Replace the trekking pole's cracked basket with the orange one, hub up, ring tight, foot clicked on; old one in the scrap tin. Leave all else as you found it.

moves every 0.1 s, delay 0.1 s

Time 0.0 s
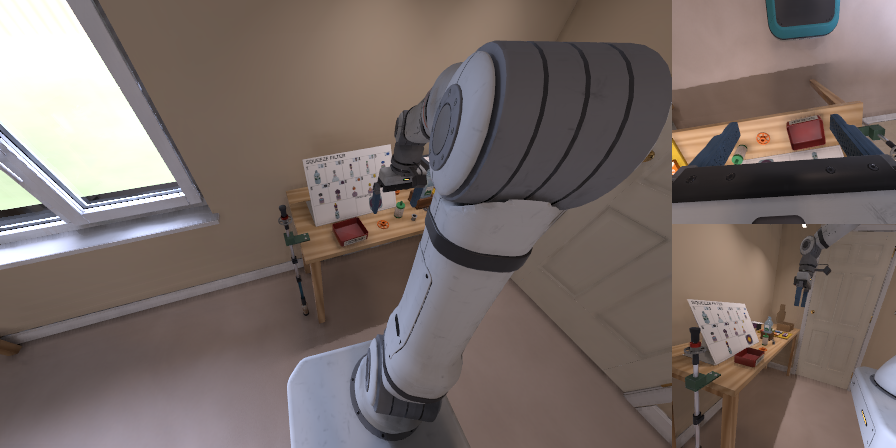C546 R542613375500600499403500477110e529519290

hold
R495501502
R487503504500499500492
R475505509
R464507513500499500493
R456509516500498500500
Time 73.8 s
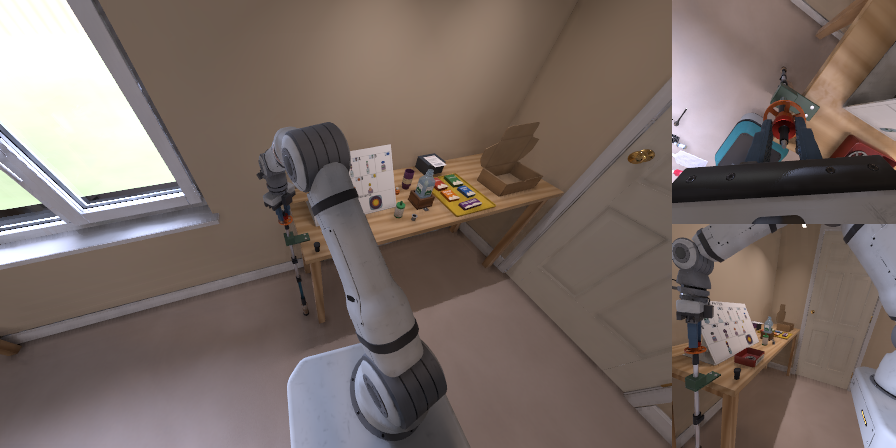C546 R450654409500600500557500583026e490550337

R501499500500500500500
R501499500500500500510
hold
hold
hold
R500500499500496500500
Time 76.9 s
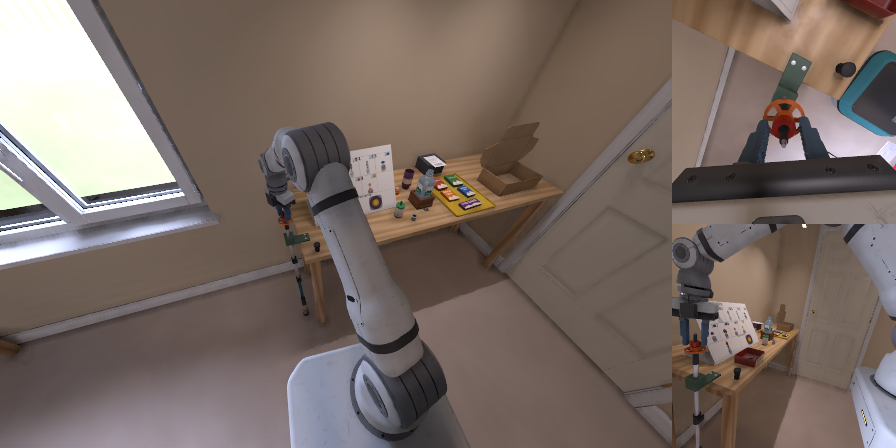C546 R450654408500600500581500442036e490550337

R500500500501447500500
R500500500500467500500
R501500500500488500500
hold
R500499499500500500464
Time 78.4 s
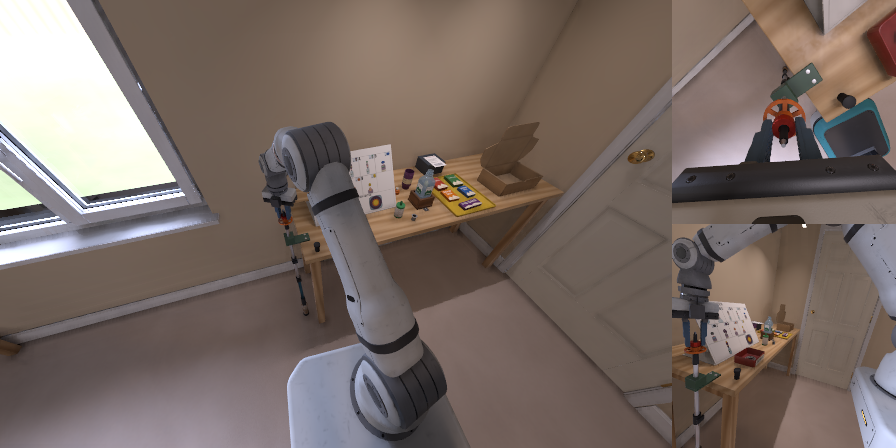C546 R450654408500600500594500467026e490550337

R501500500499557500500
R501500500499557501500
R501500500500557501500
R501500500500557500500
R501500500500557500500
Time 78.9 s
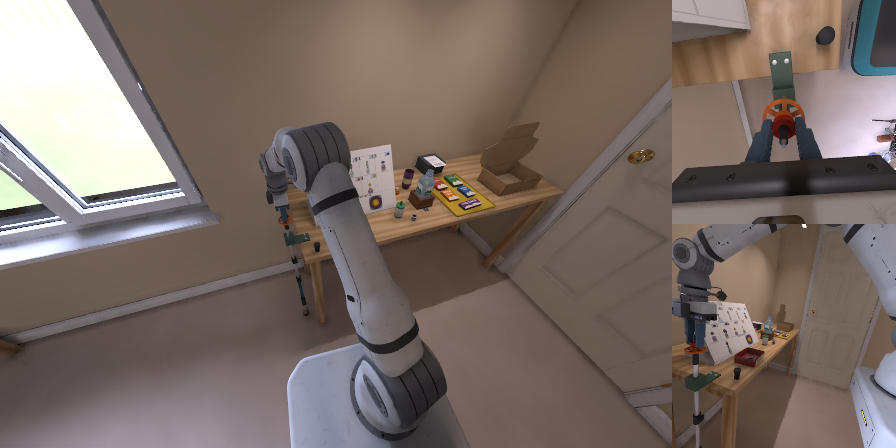C546 R450654408500600500518500402026e490550337

R501500500500556500500
R501500500500556500500
R501500500500557501500
R501500500500557501500
R501500500499556500500
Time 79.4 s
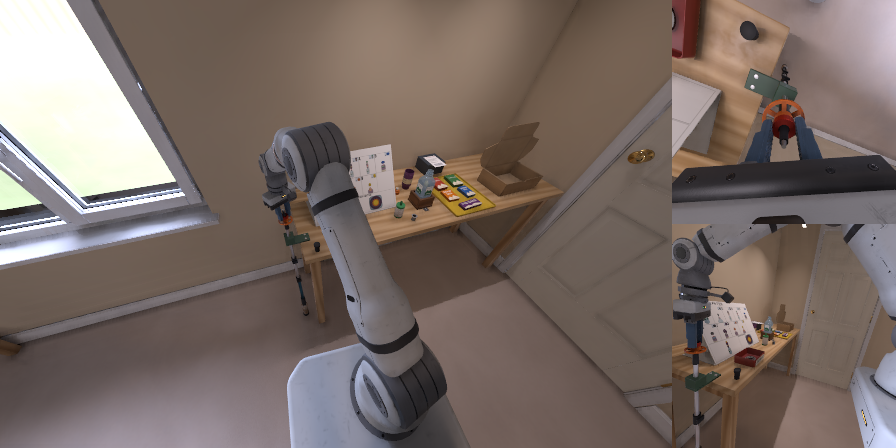C546 R450654409500600500424500435026e490550337

R501500499499556500500
R501500499500557501500
R501500499500557501500
R501500499499556501500
R501500499499556501500
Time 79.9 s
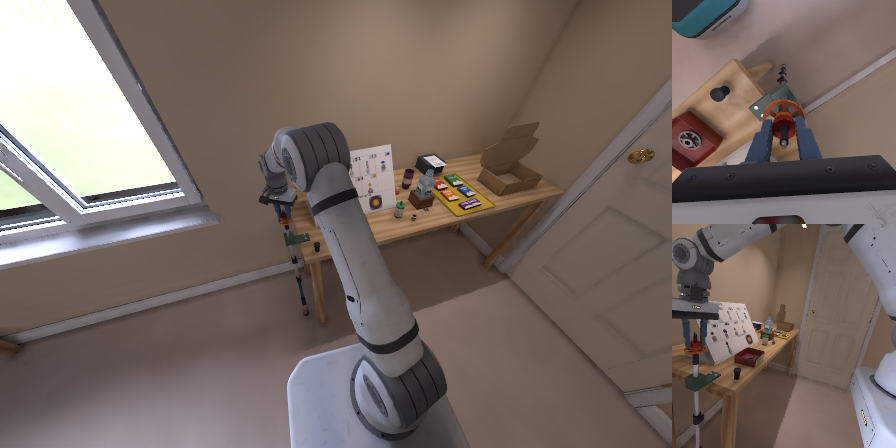C546 R450654409501600500405500533026e490550337

R500500500500556501500
R500500500500557501500
R500500500500557501500
R500500500500556501500
R500500500500556501500
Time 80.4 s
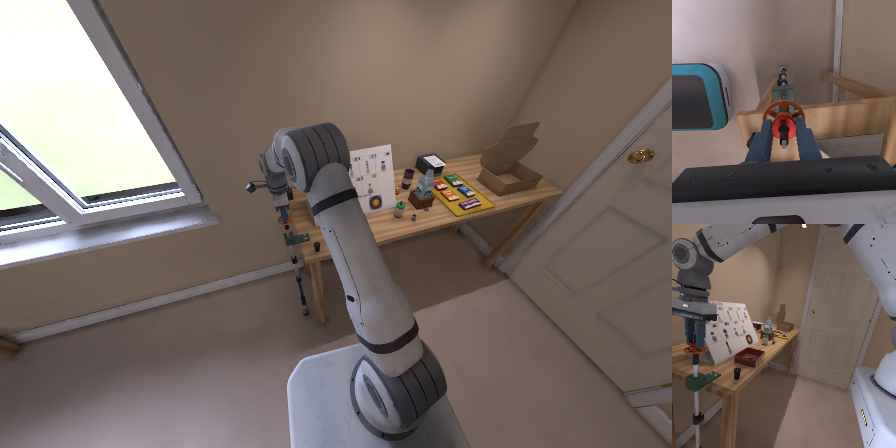C546 R450654409500600500470500596026e490550337

R500500500500556501500
R500500500500553501500
R500500500500534500500
hold
hold
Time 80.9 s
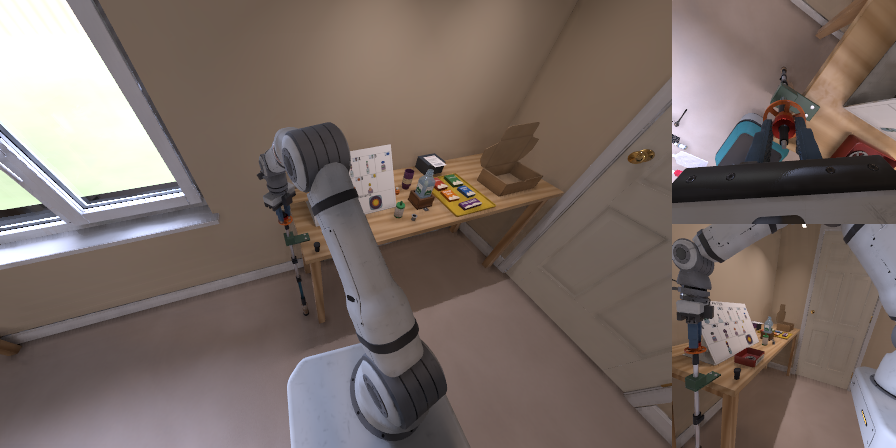C546 R450654409500600500558500581026e490550337

R500500500500500500500
R500500500500500500510
hold
hold
hold
R500499500500496500500
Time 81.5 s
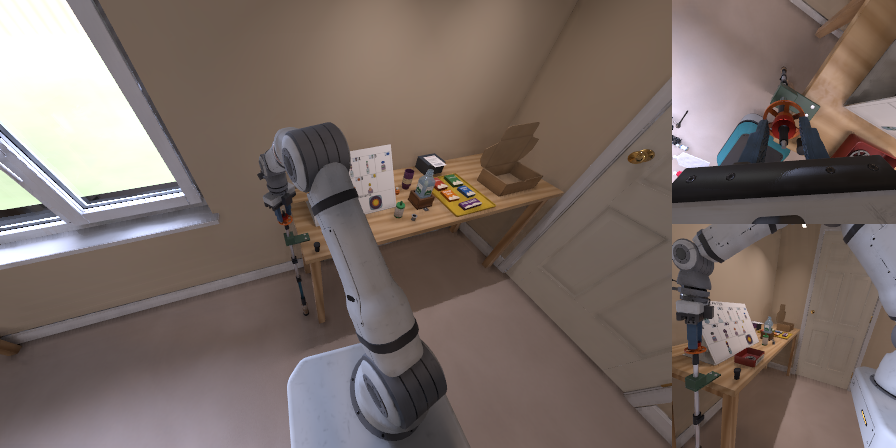C546 R450654409500600500558500581036e490550337

R500499500500477500500
R501500500500456500500
R501500500500446500500
R500500499501444500500
R500500499501444500500
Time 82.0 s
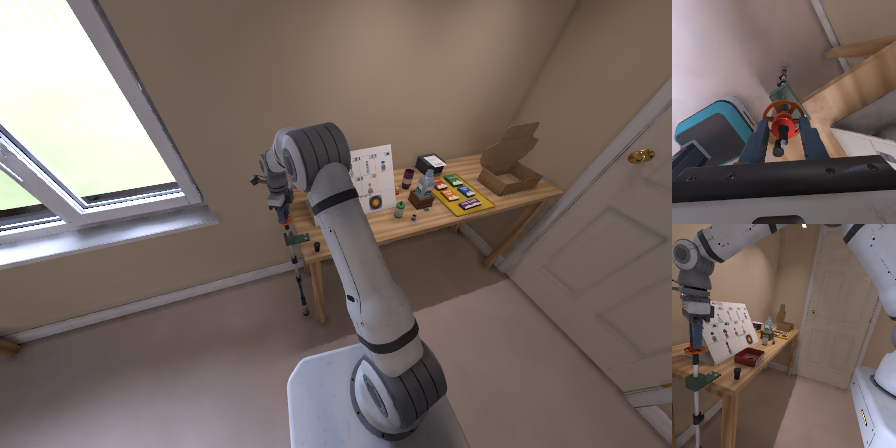C546 R450654409500600500508500600036e490550338

R500499500500444499500
R500500500500443499500
R500500500500443500500
R500499500500444500500
R500499500501444500500
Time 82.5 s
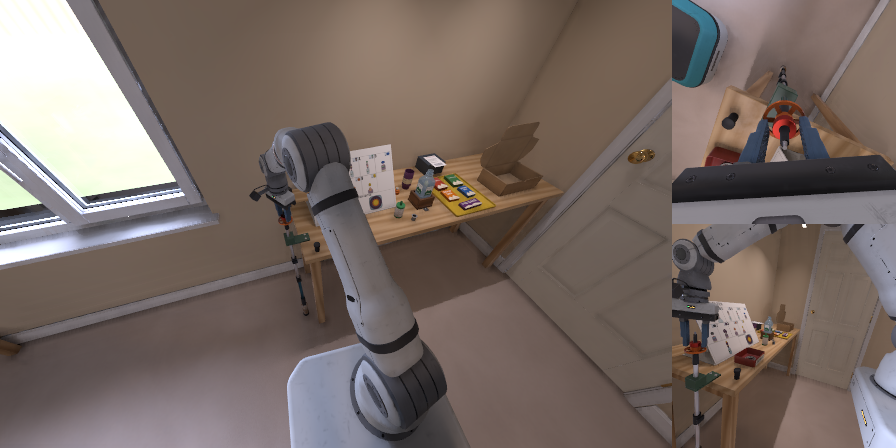C546 R450654408500600500418500557036e490550337

R500500500501444499500
R500500499500444499500
R500500500500444499500
R500500500500443500500
R500500500500443500500
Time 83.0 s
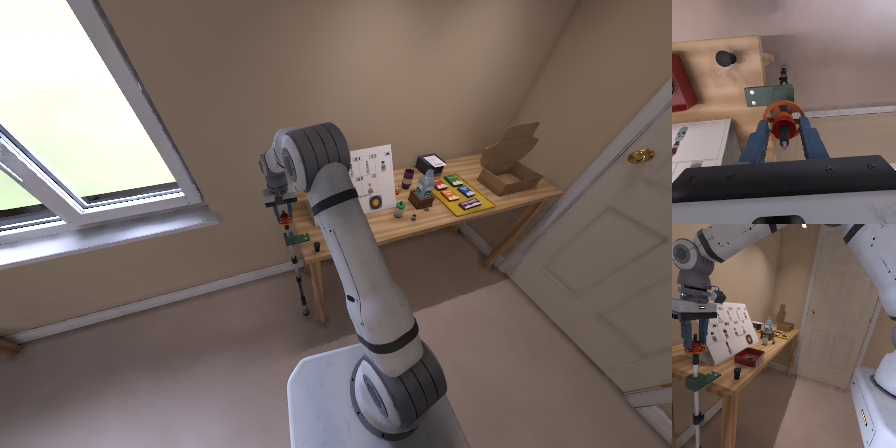C546 R450654408500600500409500458036e490550337

R500500500500444500500
R500500500501444499500
R500499500501444499500
R500499499500444500500
R500500500500444500500
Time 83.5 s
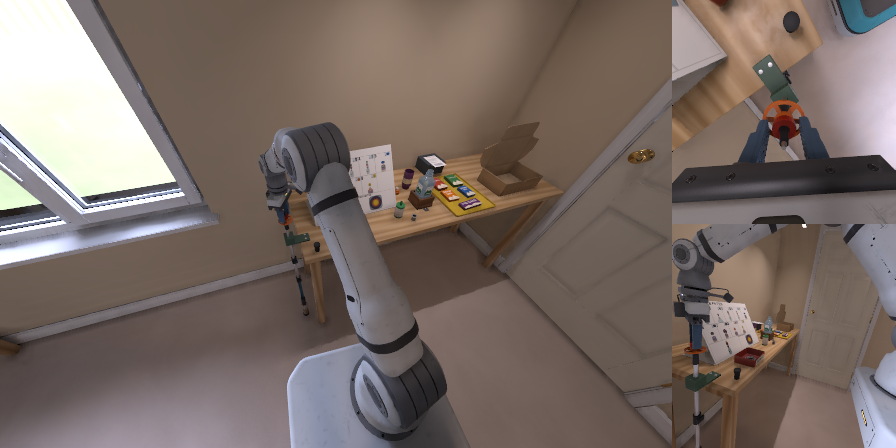C546 R450654409500600500490500400036e490550337

R501500500500444500500
R500500500501443499500
R500500500501443499500
R500500499500444500500
R500499500500444500500
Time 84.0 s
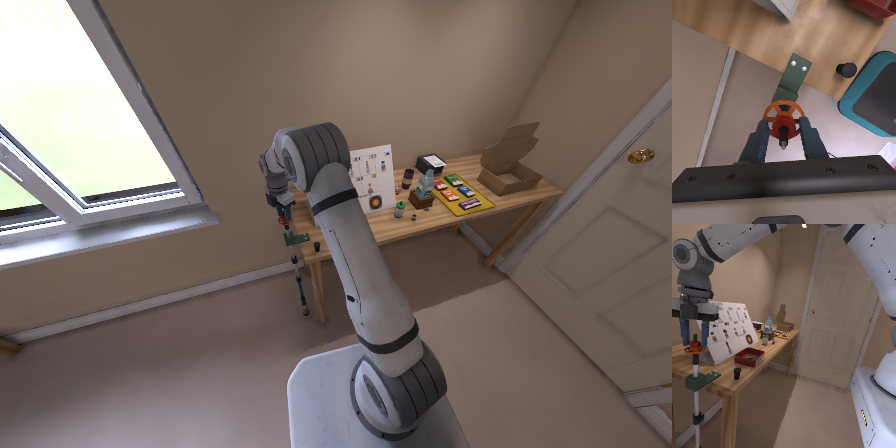C546 R450654409500600500581500442036e490550337

R500499500500448500500
R500499500500467500500
R500500500500487500500
hold
R500500500500500500464
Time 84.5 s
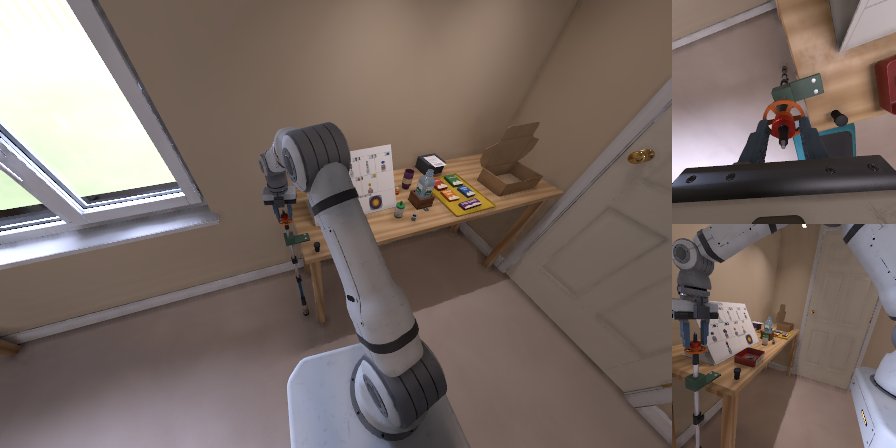C546 R450654409500600500600500509036e490550337

hold
hold
hold
R501500499500504500500
R501500499500523500500
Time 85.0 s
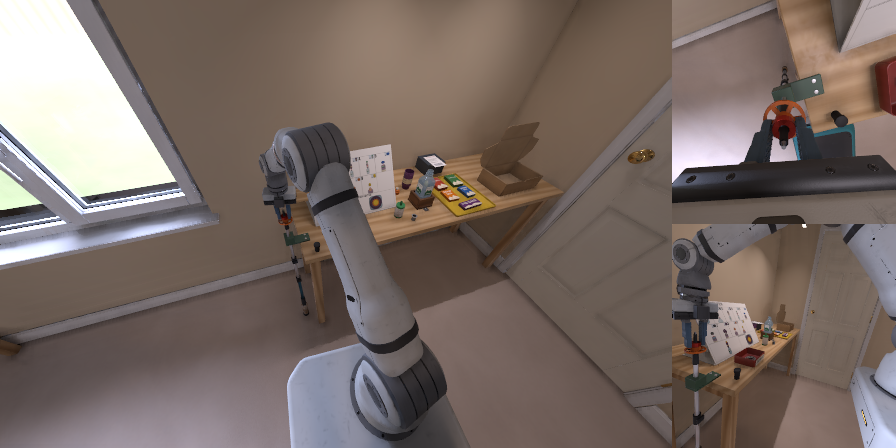C546 R450654409500600500600500509027e490550338

R501500499500543500500
R501500499500552500500
R501500500500554500500
R500500500500555501500
R500500500500555501500
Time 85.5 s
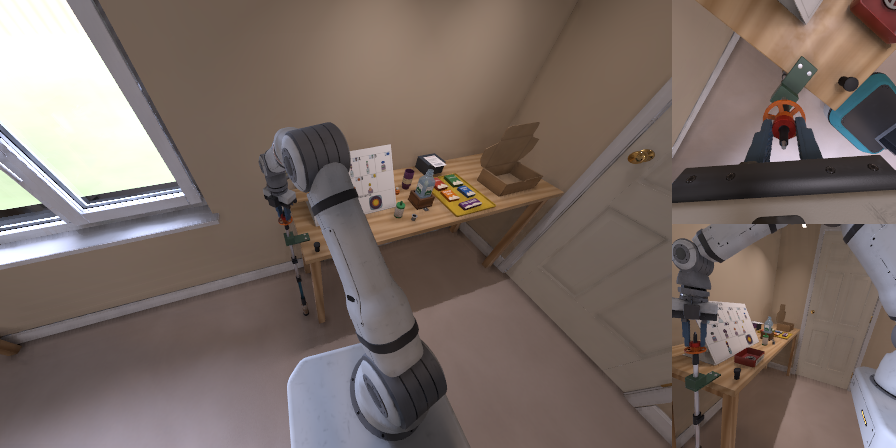C546 R450654409500600500581500442027e490550337

R500500500500554501500
R500500500500554501500
R500500500500554501500
R500500500500554501500
R500500500500554501500
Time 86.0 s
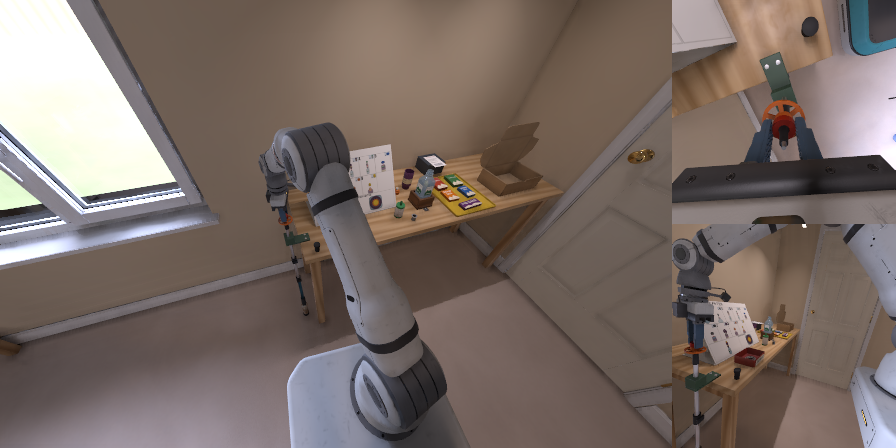C546 R450654409500600500495500400027e490550337

R500500500500554501500
R500500500500554501500
R500500500500554501500
R500500500499554501500
R500500500499554501500
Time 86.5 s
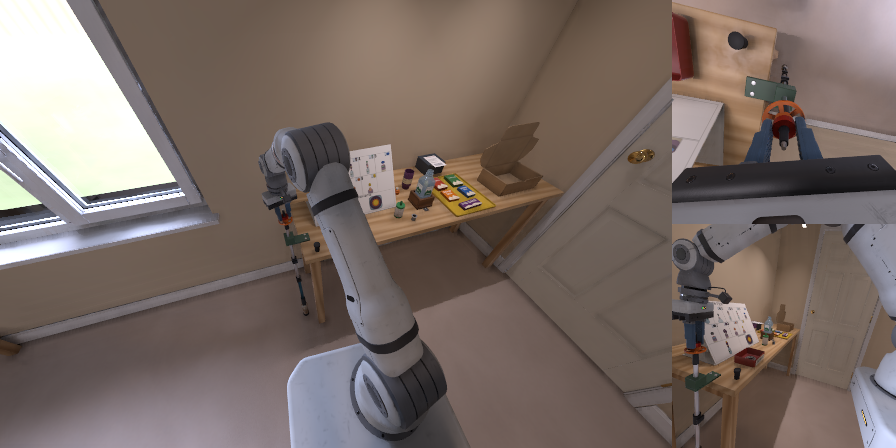C546 R450654408500600500413501450027e490550337

R501500500500555501500
R501500500500555501500
R501500500500554501500
R501500500500554501500
R501500500500554501500
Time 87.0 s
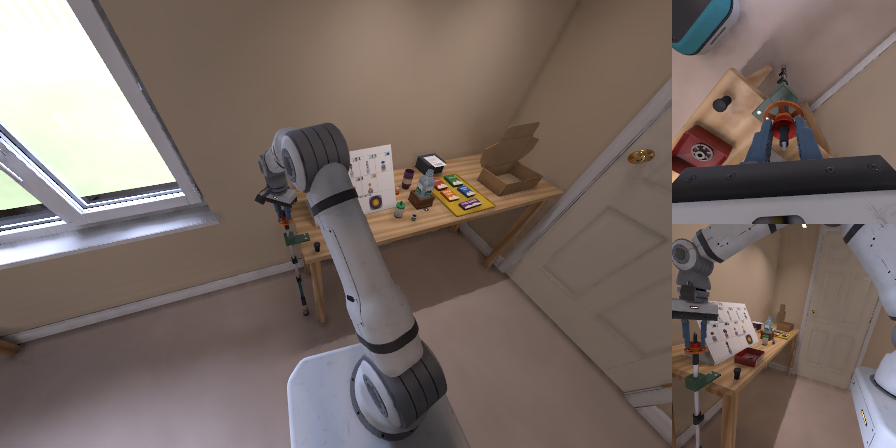C546 R450655408501600500411501547027e490550337

R501500500500551501500
R500500499500533501500
R500500499500514500500
hold
hold
